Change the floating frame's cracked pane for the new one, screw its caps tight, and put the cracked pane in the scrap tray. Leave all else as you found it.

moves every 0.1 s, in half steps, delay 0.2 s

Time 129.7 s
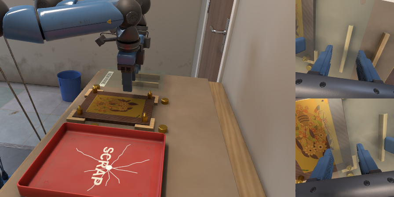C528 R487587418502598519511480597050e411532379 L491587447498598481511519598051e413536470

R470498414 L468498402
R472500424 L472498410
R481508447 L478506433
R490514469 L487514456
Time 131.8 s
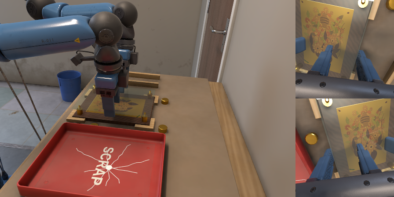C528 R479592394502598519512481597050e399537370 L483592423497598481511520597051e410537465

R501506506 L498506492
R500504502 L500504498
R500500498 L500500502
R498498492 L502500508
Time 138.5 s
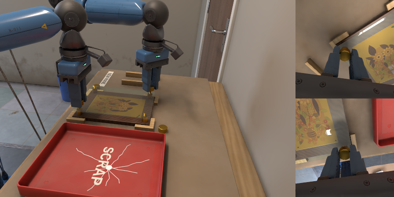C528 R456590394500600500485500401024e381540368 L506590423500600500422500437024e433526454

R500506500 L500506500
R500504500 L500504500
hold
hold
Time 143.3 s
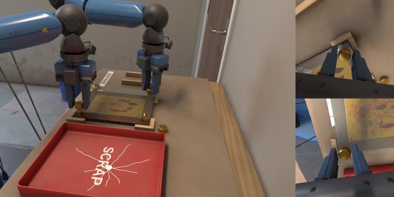C528 R456592394500600500599500515031e380540368 L506592423500600500583500444031e433526454

R500498500500392500500 L500498500500390500500
R498500500500392500500 L500498500500392500500
R498500500500392500500 L500500500500392500500
R500498500500392500500 L500500500500392500500
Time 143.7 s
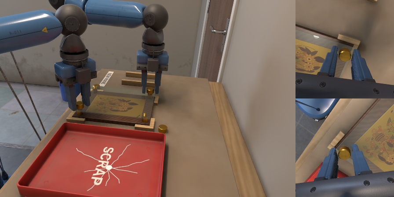C528 R456592394500600500555500583031e380540368 L506592423500600500597500524031e433526454

R500498500500392500500 L500498500500392500500
R500500500500392500500 L500498500500392500500
R500500500500392500500 L500500500500392500500
R500500500500392500500 L498500500500392500500
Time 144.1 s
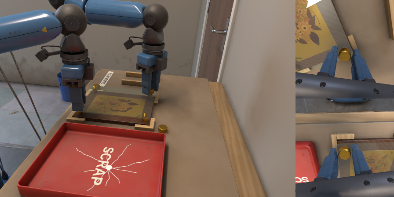C528 R455592394500600500475500597031e380540368 L506592423500600500547500588031e433526454

R500500500500392500500 L498500500500392500500
R498498500500392500500 L500500500500392500500
R498498500500392500500 L500498500500392500500
R500500500500392500500 L500498500500392500500
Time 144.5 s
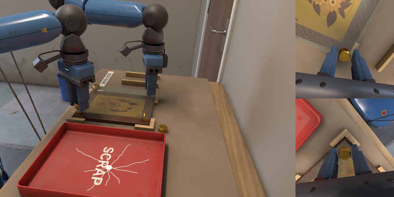C528 R455592394500600500412500547031e380540368 L506592423500600500466500594031e433526454

R500500500500392500500 L500500500500392500500
R500500500500392498500 L500500500500392500500
R500498500500392498500 L500498500500392498500
R500498500500392500500 L500498500500392498500
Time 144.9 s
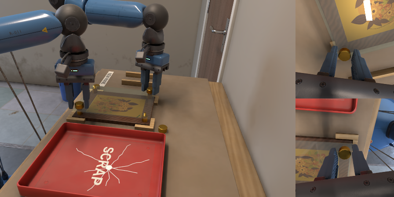C528 R455592394500600500406500466031e380540368 L506592423500600500408500538031e433526454

R500500500500392500500 L498500500500392500500
R500500498500398500483 L498500500500398500483
R498500498500430500500 L500500500500430500500
R500500500500466500500 L500500500500466500500
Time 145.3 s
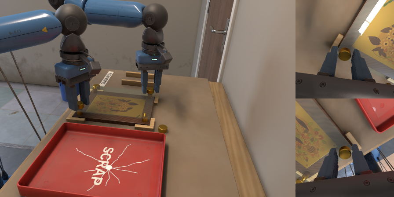C528 R455592394500600500462500408031e380540368 L506592423500600500409500458031e433526454

R500500500500488500500 L500500500500488500500
R500498500
hold
hold
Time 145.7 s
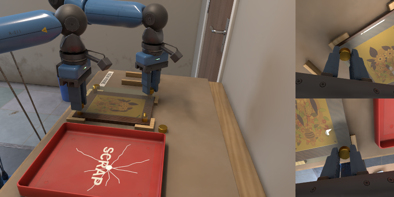C528 R455592394500600500486500401024e380540368 L506592423500600500422500437023e433526454

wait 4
R500498502
hold
hold
R500498502500526500500 L500500500500526500500
R500498502500558500500 L500500500500558500500
R500498500500582500500 L500500500500582500500
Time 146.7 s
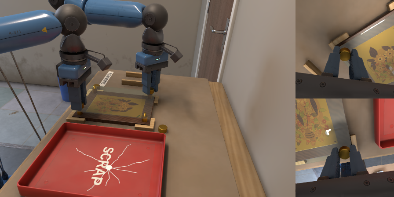C528 R455592394500600500477500403024e380540368 L506592423500600500417500444023e433526454

R500498500500600500500 L500500500500598500500
R500498500500608500500 L500500500500606500500
R500498500500608500500 L500500500500608500500
R500498500500608500500 L500500500500610500500
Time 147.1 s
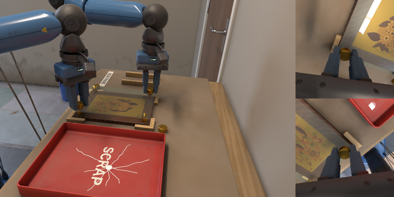C528 R455592394500600500419500442024e380540368 L506592423500600500401500512023e433526454

R500498500500608500500 L498500500500608500500
R500498500500608500500 L498500500500608500500
R500498500500608500500 L498500500500608500500
R500498500500608500500 L498500500500608500500
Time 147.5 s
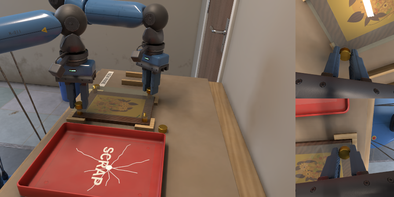C528 R455592394500600500402500521024e380540368 L506592423500600500442500582023e433526454

R500498500500608500500 L498500500500608500500
R498498500500608500500 L498500500500608500500
R498498500500608500500 L498500500500608500500
R498498500500608500500 L498500500500608500500
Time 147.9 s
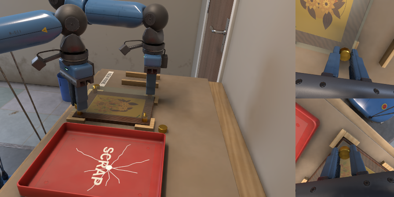C528 R456592394500600500450500586024e380540368 L506592423500600500521500598023e433526454

R498498500500610500500 L498500500500610500500
R498498500500608500500 L498500500500610500500
R500498500500608500500 L498500500500608500500
R500498500502608500500 L498500500500608500500
